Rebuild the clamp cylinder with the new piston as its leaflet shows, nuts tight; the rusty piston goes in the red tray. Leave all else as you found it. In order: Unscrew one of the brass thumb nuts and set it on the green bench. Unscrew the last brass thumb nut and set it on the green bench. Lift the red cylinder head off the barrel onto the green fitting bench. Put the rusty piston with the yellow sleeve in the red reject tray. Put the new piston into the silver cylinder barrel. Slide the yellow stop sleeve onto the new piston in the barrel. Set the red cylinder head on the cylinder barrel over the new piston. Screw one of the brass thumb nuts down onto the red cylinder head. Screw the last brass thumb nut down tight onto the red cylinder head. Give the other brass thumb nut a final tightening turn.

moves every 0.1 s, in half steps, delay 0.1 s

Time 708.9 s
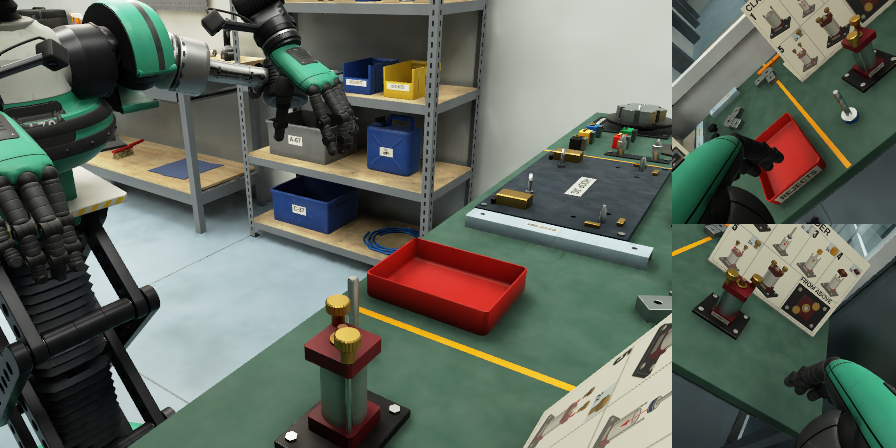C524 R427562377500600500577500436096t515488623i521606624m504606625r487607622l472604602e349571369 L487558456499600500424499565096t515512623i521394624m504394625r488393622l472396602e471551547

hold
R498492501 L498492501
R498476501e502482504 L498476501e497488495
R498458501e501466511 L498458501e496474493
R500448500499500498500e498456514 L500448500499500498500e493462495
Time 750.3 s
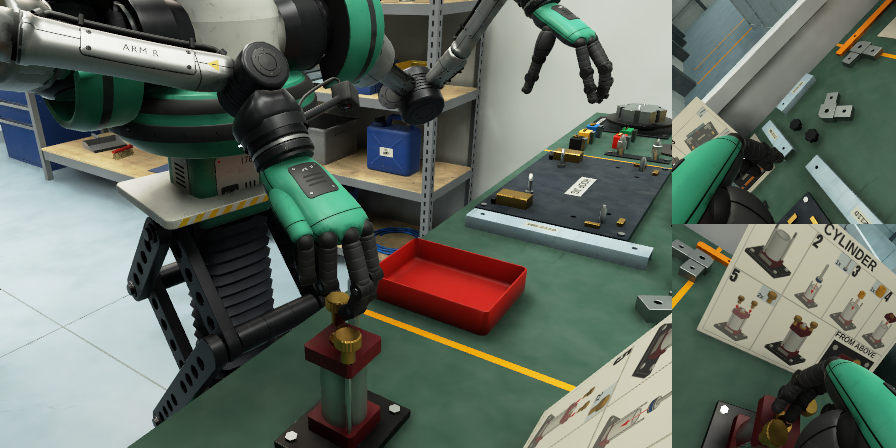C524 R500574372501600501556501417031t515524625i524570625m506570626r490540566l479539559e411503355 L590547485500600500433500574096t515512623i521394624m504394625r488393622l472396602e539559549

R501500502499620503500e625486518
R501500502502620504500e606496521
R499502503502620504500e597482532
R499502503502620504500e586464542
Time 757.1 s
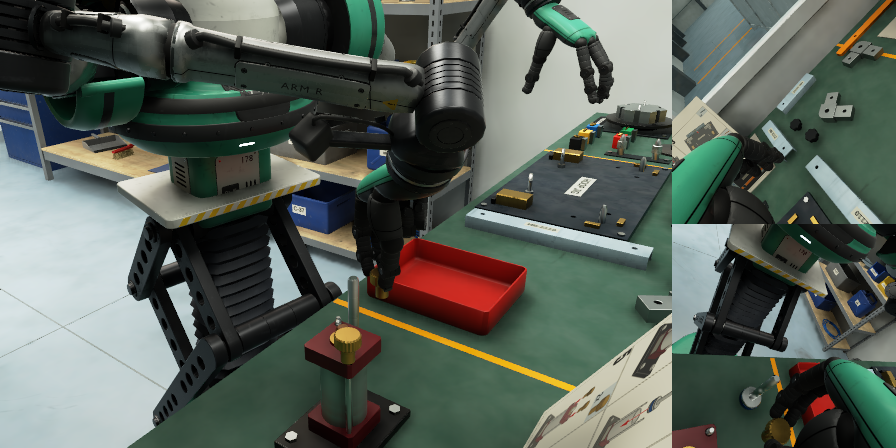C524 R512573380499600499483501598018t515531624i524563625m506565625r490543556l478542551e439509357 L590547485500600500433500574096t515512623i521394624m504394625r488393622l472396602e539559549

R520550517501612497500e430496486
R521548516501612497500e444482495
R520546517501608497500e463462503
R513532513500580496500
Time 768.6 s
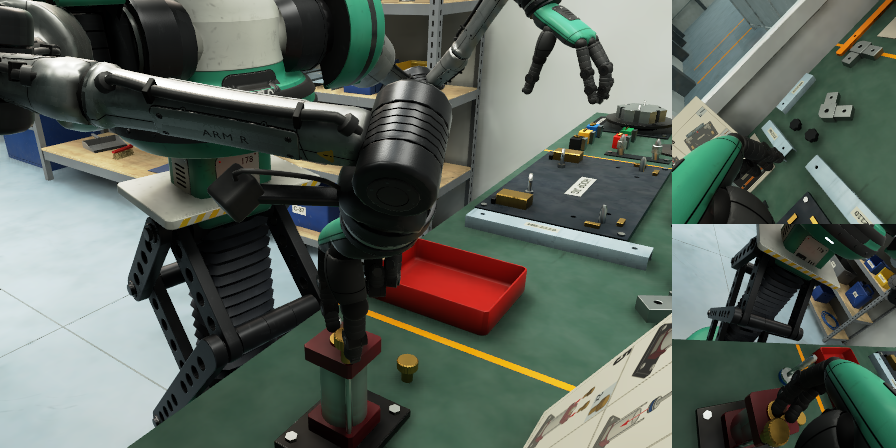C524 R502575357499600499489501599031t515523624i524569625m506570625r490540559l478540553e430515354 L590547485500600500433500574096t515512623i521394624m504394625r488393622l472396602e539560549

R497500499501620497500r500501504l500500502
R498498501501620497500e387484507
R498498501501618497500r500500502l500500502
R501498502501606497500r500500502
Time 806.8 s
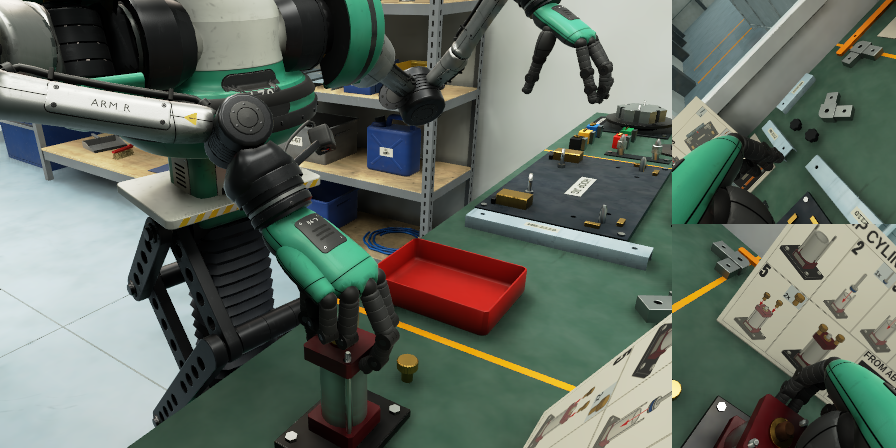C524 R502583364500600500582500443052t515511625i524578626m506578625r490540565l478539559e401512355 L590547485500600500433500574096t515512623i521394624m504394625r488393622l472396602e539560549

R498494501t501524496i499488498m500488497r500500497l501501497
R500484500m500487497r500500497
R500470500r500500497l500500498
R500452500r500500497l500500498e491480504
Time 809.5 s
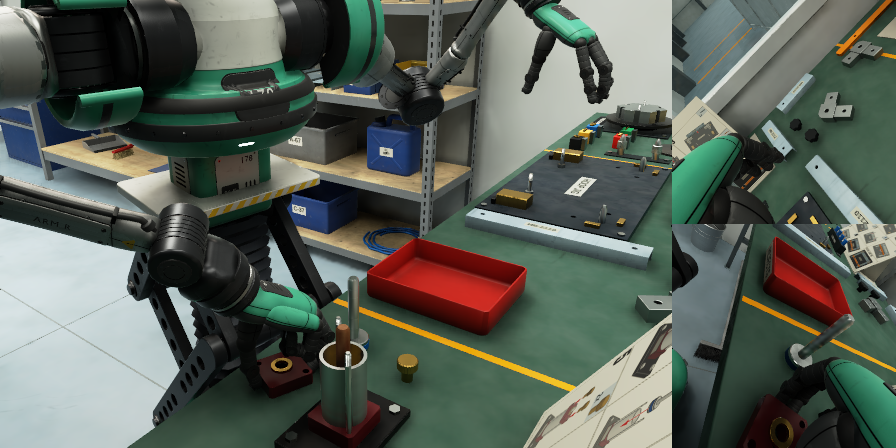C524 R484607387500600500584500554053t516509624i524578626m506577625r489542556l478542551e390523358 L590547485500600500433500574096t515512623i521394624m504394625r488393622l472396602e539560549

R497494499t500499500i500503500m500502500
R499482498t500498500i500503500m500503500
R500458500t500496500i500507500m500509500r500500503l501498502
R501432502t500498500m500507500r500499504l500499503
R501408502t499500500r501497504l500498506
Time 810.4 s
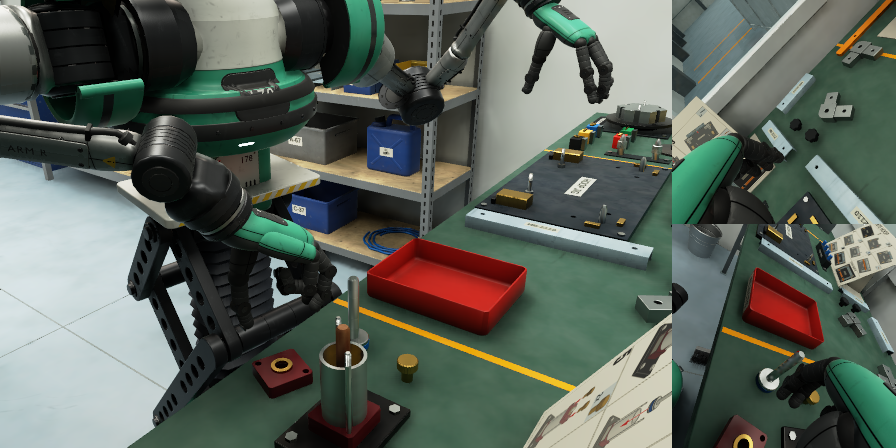C524 R484584386501600500584500554065t515507624i524586626m506587625r490540563l478539558e383519362 L590547485500600500433500574096t515512623i521394624m504394625r488393622l472396602e539560549

R546444444501544502500r500500502
R564474421501560502500l500500501
R573490410500568500500r500500501
R564500421499560498500e546478484
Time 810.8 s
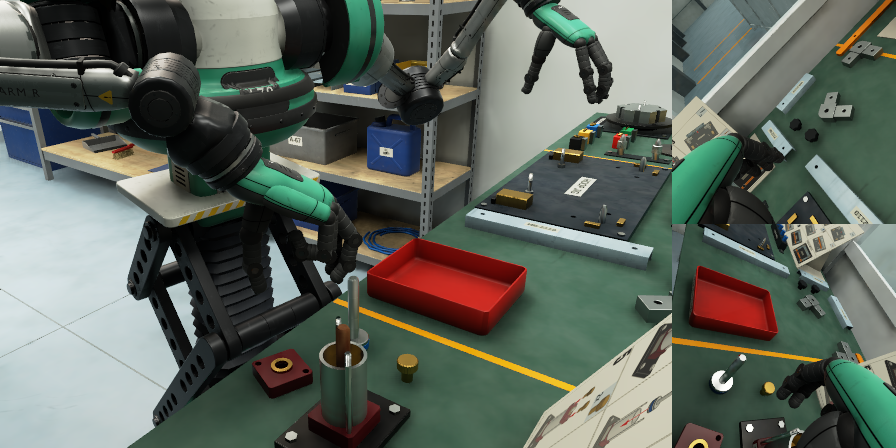C524 R491572377499600500596500529065t515507624i524586626m506587625r490540565l479539559e386514360 L589547485500600500433500574096t515512623i521394624m504394625r488393622l472396602e539559549

R544502445499544498500
R521504471499522498500
R508504489499508498500
hold
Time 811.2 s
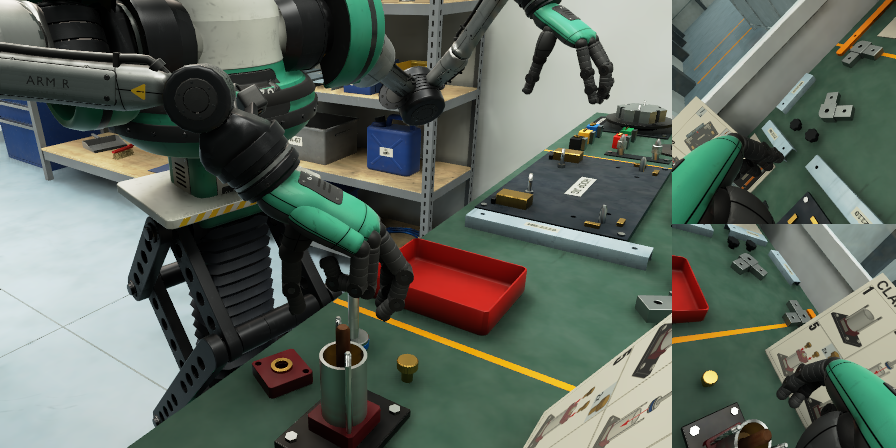C524 R501572364500600501600500498065t515507624i524586626m506587625r490540566l478539560e393511358 L590547485500600500433500574096t515512623i521394624m504394625r488393622l472396602e539560549

hold
hold
hold
R501504502t500506500i500495500m500494500
R501508502t500512500i500489500m500489500
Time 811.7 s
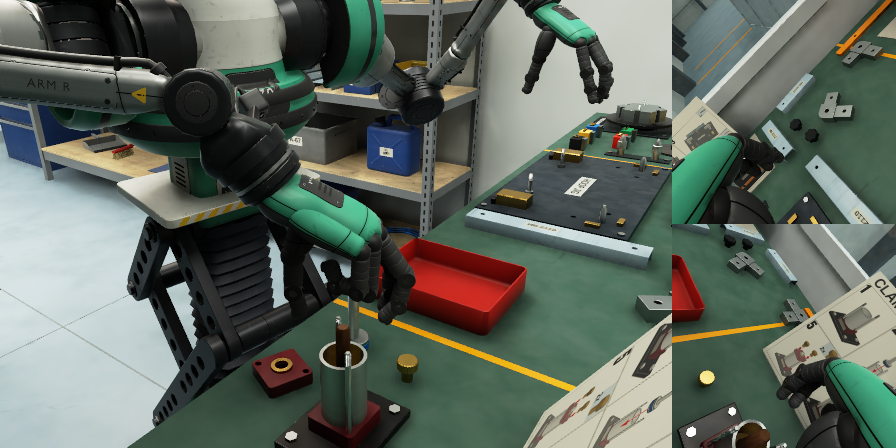C524 R501572364500600500600500497065t515507624i524586626m506587625r490540566l478539560e393511358 L590547485500600500433500574096t515512623i521394624m504394625r488393622l472396602e539560549

R501518502t500512500i500488500m500488500
R500524500t500511500i500488500m500488500
R501528502t500508500i500494500m500494500
R501528502499500503500t500502500i500496500m500496500
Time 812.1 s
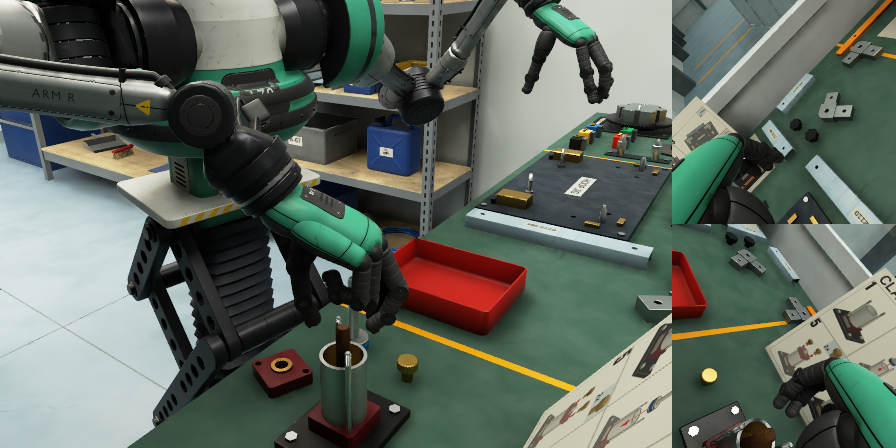C524 R502575364500600500600500498038t515520624i524573626m506573626r490540566l478539560e394512357 L590547485500600500433500574096t515512623i521394624m504394625r488393622l472396602e539560549

R501524502
R500514500t500504499i499496499m500496499l501500499
Rt500502500i500499500m500499500l501500500
Rt500505499i500497499m500498499
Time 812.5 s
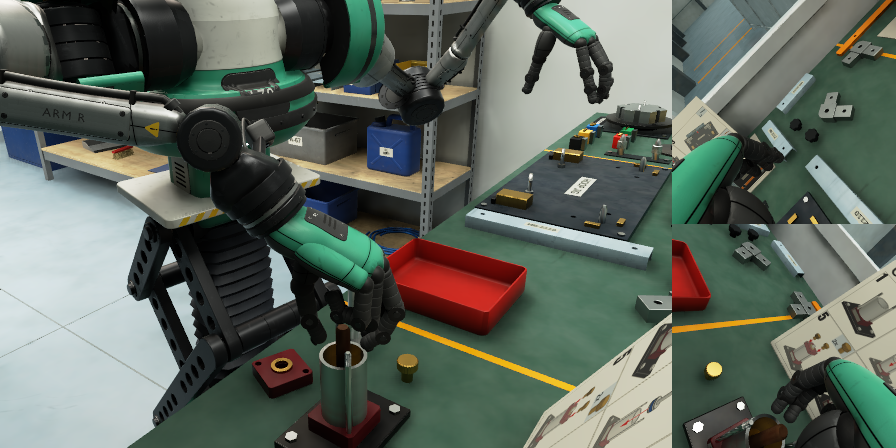C524 R502580365499600500600501498030t515523624i524568625m506568625r490540566l478539559e395513357 L590547485500600500433500574096t515512623i521394624m504394625r488393622l472396602e539560549

Rt500500501i500501500m500501500
R500500500t500499500
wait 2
Rt500505500i500496500m500496500
Rt500504500
Rt500504500i500496500m500495500
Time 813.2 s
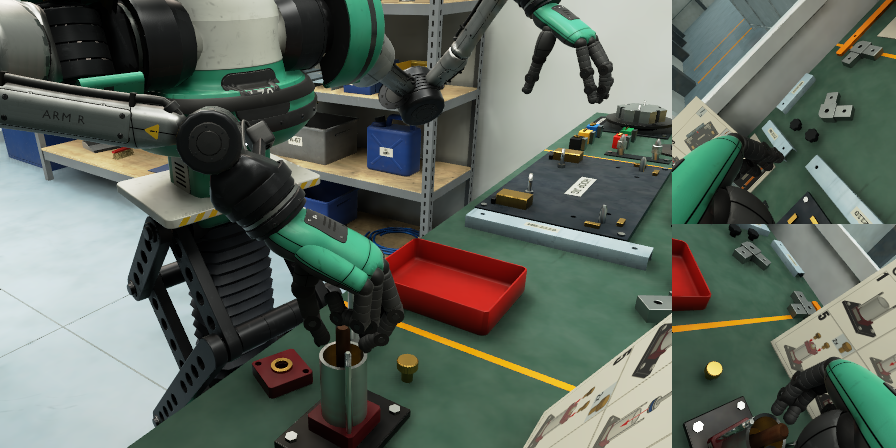C524 R502580365499600500600501498024t515527624i523566625m506566625r490540566l479539559e395513357 L590547485500600500433500574096t515512623i521394624m504394625r488393622l472396602e539560549

Rt500504500i500496500m500495500
Ri500496500m500495500
Rt500503500i500496500m500495500
Rt500504500i500496500m500495500
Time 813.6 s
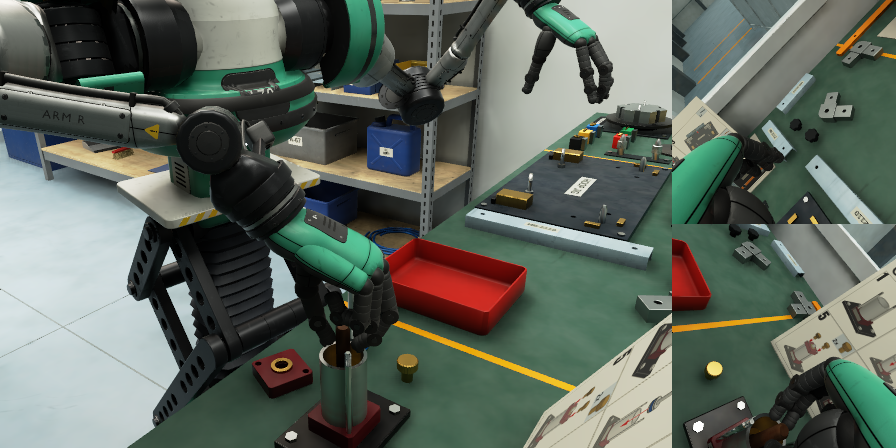C524 R502580365499600500600501498014t515531624i523561625m506560625r490540566l479539559e395513357 L590547485500600500433500574096t515512623i521394624m504394625r488393622l472396602e539560549

Rt500504500i500496500m500495500
Rt500499500i500495500m500495500
Ri500495500m500500499
Ri500495500m500501500
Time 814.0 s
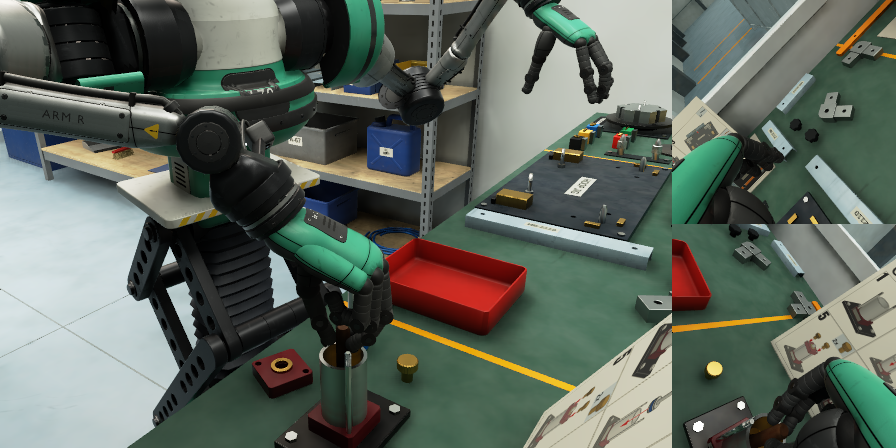C524 R502580365499600500600501498009t515532625i524556626m506555626r490540566l479539559e395513357 L590547485500600500433500574096t515512623i521394624m504394625r488393622l472396602e539560549

Rt500504499i500499499m500498499
Rt501509498i499498499m500495499r500500499l500500499
Rt501510498r500500497l500500497
R500498500i499496499
R500494500t501509498i499496498m499495498r500500497l501500497
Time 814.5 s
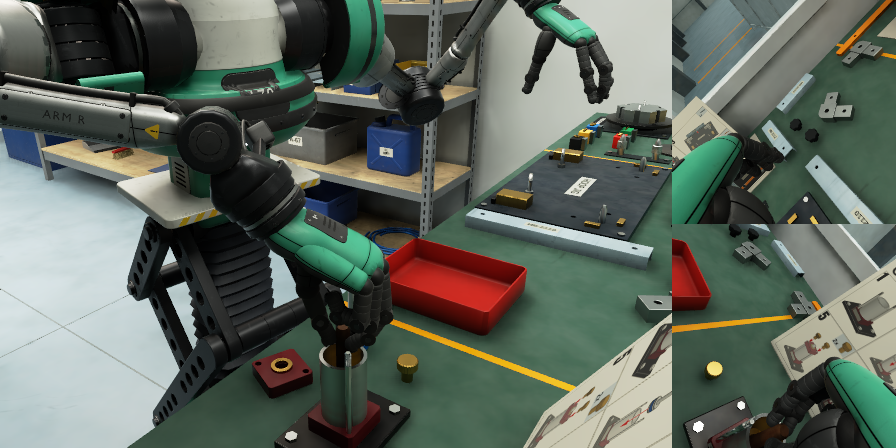C524 R502580365499600500600501498007t515533624i524555626m507555625r490540565l479539558e395513357 L590547485500600500433500574096t515512623i521394624m504394625r488393622l472396602e539560549

R500484500r500500497
R500468500l501501498
R500452500t500509497r500500497l500500498
R498438501
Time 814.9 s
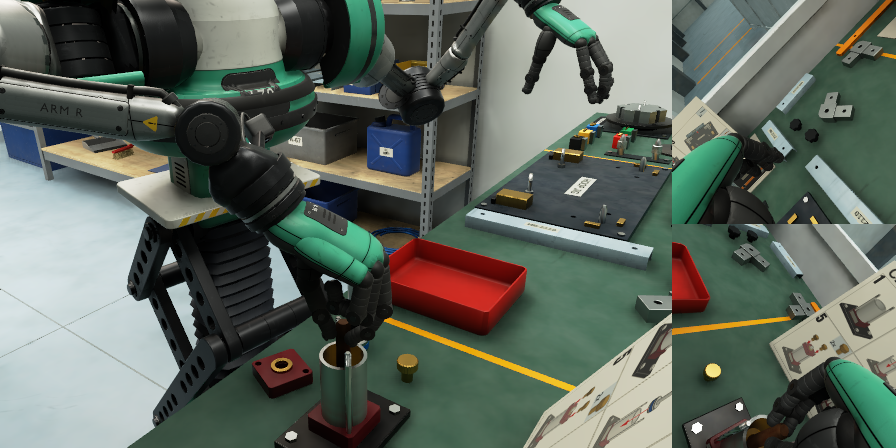C524 R502578365499600500600501498006t516533624i524555625m506554626r490540561l479540555e395513357 L590547485500600500433500574096t515512623i521394624m504394625r488393622l472396602e539560549

R500430500t500510497i499495498m500494497r500501497l500500498e494478505
R500428500t500511497i499494498l500501498e494476505
R501430502t500512496e496478504
R501430502m499493497r500501499l500501499e497482504
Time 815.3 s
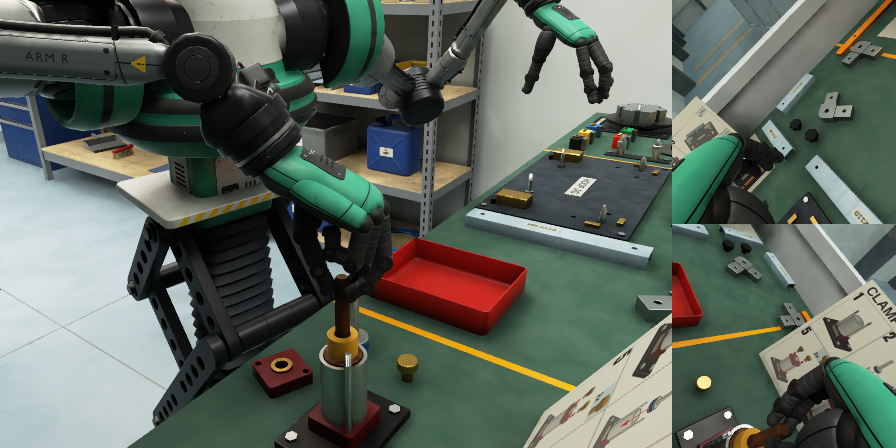C524 R502565364499600500600501498006t515534624i524555625m506554625r490541558l479540553e393509358 L590547485500600500433500574096t515512623i521394624m504394625r488393622l472396602e539560549

R504432507l500501499e499480503
R509438518502498499500r499501499e510478502
R522452545502496499500
R539470579500494500500
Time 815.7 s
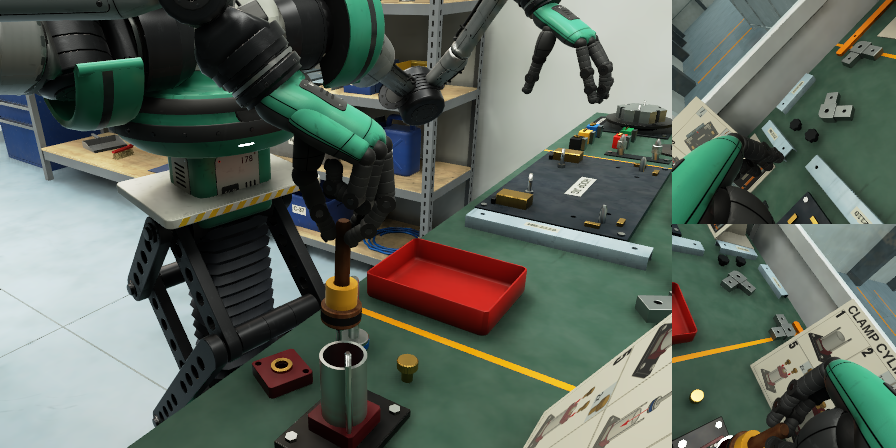C524 R502552366500600500600500498005t515534624i524555625m506554626r490542557l478541551e394505359 L590547485500600500433500574096t515512623i521394624m504394625r488393622l472396602e539560549

R554484607500490500500
R562496623500488500500e588454496
R565510626500488500500e601456501
R561530622500488500500e608466506
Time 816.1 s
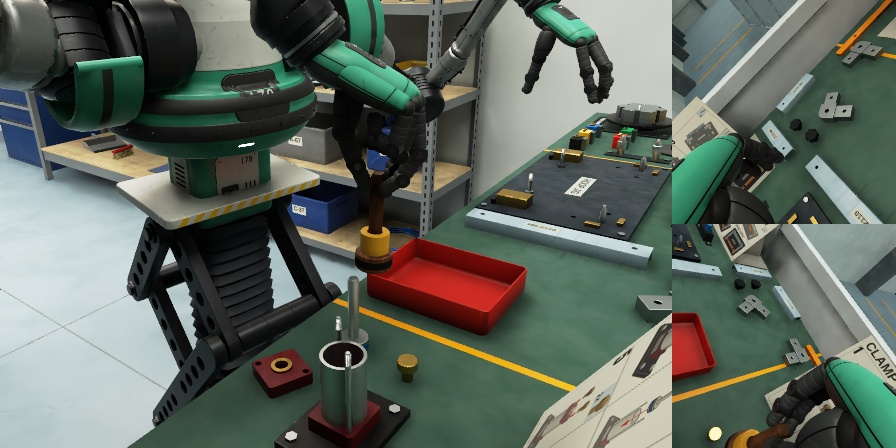C524 R512548385500600500600500504005t515534624i524555625m506554626r490542556l478541551e407498357 L590547485500600500433500574096t515512623i521394624m504394625r488393622l472396602e539560549

R556554613502488499500e607484509
R552578604502490499500
R549594598501490497500
R548598597501488497500
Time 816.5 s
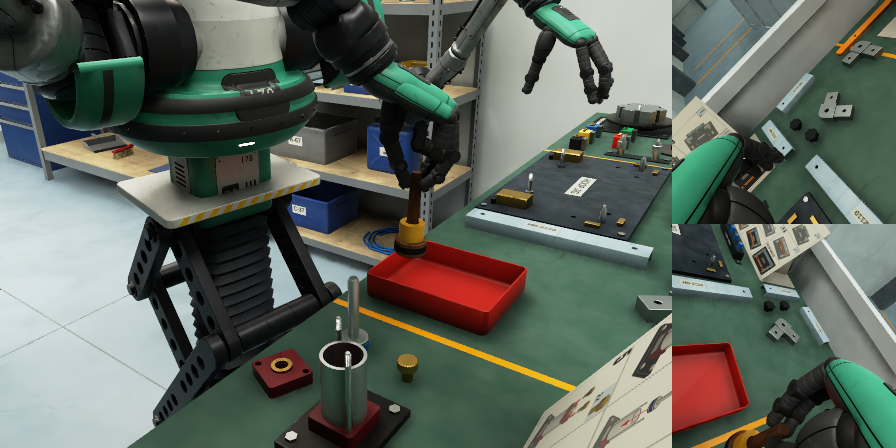C524 R524558408499600500599501512005t515534624i524555625m506554626r490542556l478541551e429493359 L590547485500600500433500574096t515512623i521394624m504394625r488393622l472396602e539560549

R546598591501488497500
R542592584499490498500e601546532
R533578566499492498500e580544531
R521558543e550534520
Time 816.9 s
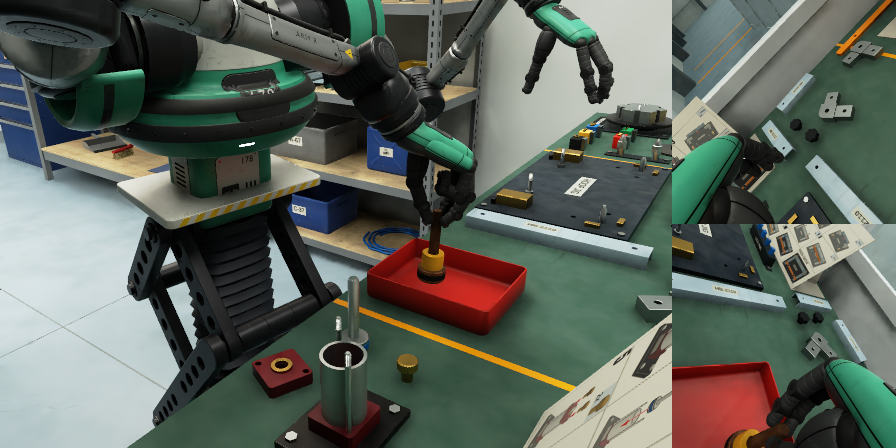C524 R533577427499600500598501520005t515534624i524555625m506554626r490542556l478541551e452501364 L590547485500600500433500574096t515512623i521394624m504394625r488393622l472396602e539560549

R510538520502498499500e525526510
R503520505
R500508500m500493496r500501499
hold
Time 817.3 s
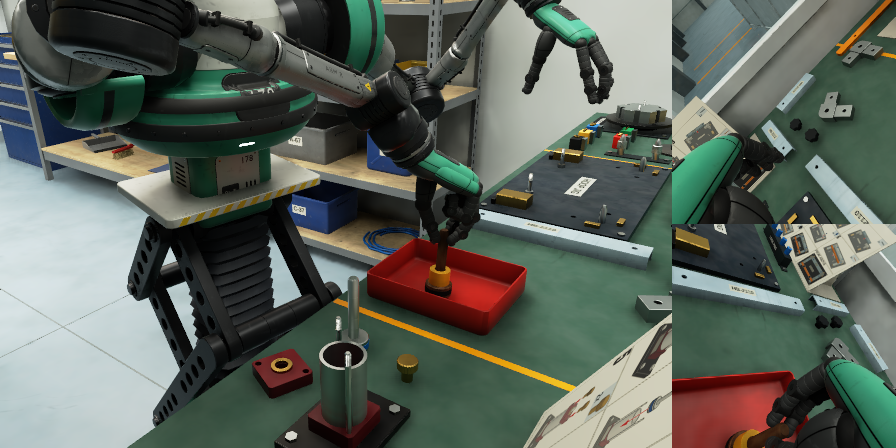C524 R536586433499600500598501522005t515534624i524554625m506554626r490542556l478541551e459506367 L590547485500600500433500574096t515512623i521394624m504394625r488393622l472396602e539560549

hold
Rt500509497i499496498m500495497
Rt500503499i500499499m500498499
Rt500499500i500501500m500501500
R500498500t500499500i500502500m500501500
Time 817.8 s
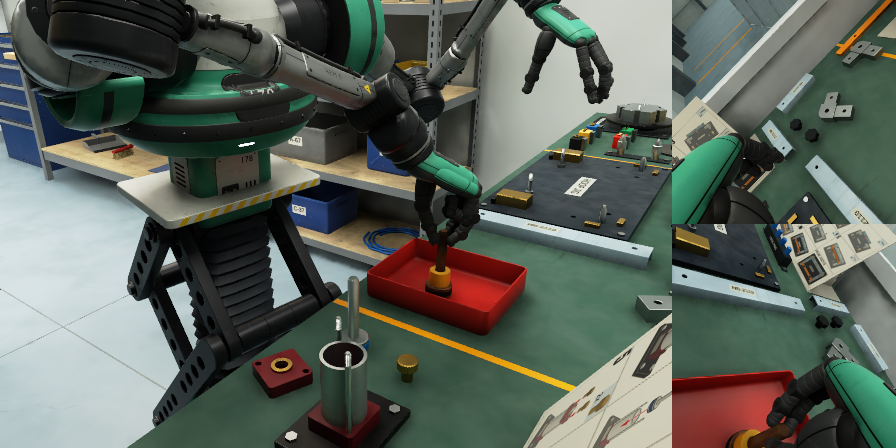C524 R536586433500600500598500522007t515533624i524555625m506554625r490543556l478542551e459507367 L590547485500600500433500574096t515512623i521394624m504394625r488393622l472396602e539560549

R500494500t500499500i500502500m500502500
R502488499t500498500i500503500m500503500
R500468500t500495500i500507500m500507500r500499502l500499501
R497448499t500489500i500512501m500513500
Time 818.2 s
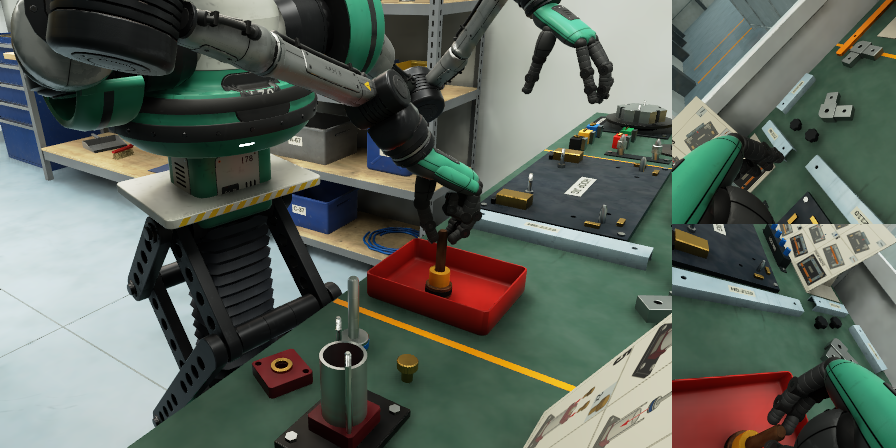C524 R536585433500600500598500522012t515530624i524558625m506557625r490543556l478541551e459506367 L590547485500600500433500574096t515512623i521394624m504394625r488393622l472396602e539560549

R487428488499498498500r500498506l501498505
R473426473500496500500t500497500r500499504l501499504e446452482
R445442447500492500500t500502500e413464465
R419468422500486500500t500503500r500500502l500500502e383486453
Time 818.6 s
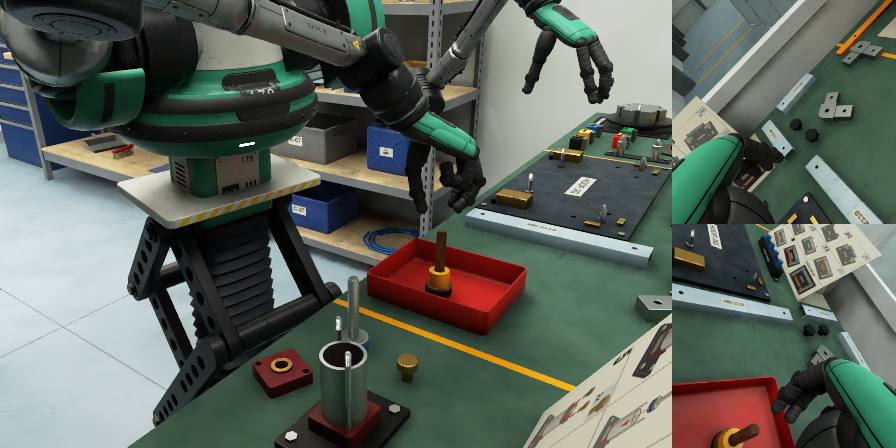C524 R533571429500600500597500524032t515522624i524569626m506569625r490541561l479539556e453499366 L590547485500600500433500574096t515512623i521394624m504394625r488393622l472396602e539560549

R400490402500484500500e351506447
R394500396501484502500r500500502l500500502e341520459
R402516406501486502500r500500502e353532475
R420530424499486503500r500500502l501500502
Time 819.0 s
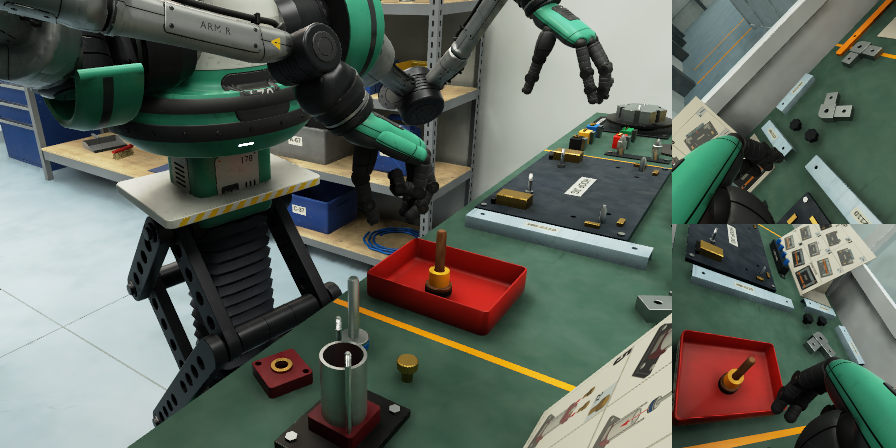C524 R513569410501600500594499534030t515524624i524569626m506569625r490541563l478539558e425499357 L590547485500600500433500574096t515512623i521394624m504394625r488393622l472396602e539560549

R446546451r500500502
R474548475499496503500
R491536491
R498518496
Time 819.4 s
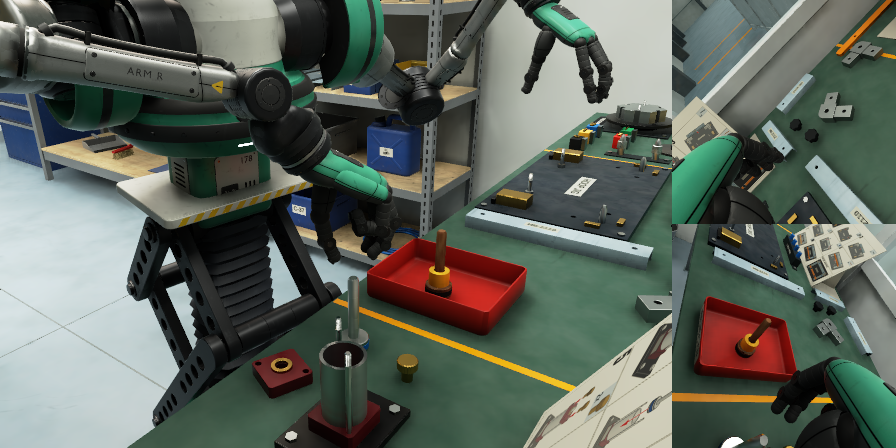C524 R504577402500600500592500539030t515524624i524569626m506569625r490541566l479539559e409506355 L589547485500600500433500574096t515512623i521394624m504394625r488393622l472396602e539560549

R499506498
R500502500
hold
hold
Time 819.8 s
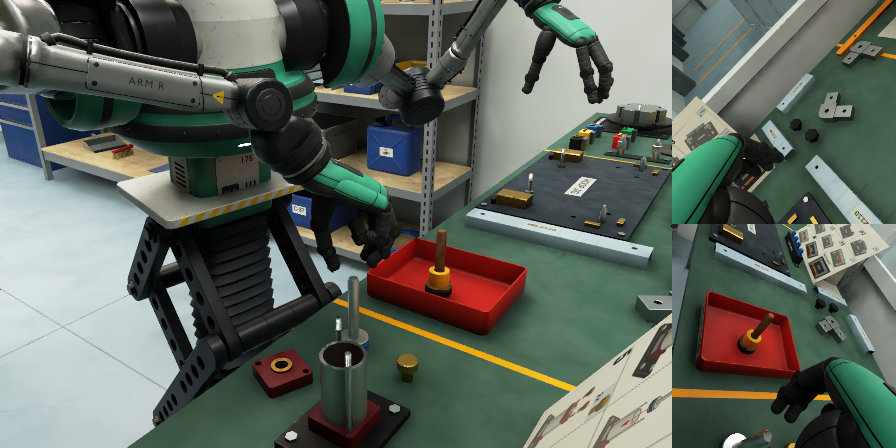C524 R504579402500600500592500538030t515524624i524569626m506569625r490541566l479539559e409507355 L590547485500600500433500574096t515512623i521394624m504394625r488393622l472396602e539560549

hold
R500504500t500501500i500499500m500499500
R500510500
R500518500
R502524499
